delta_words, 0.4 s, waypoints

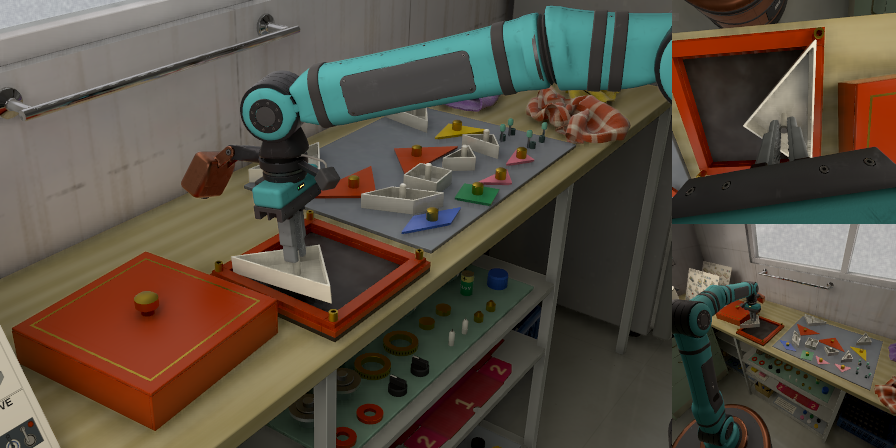R -58 628 1129, 9 99 -5, -48 0 -88, 11. Base. Camera 1507, 0 46 89, 100 -1 0

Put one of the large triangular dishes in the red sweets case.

R down 12 tipaway 0 close 11 B500500500
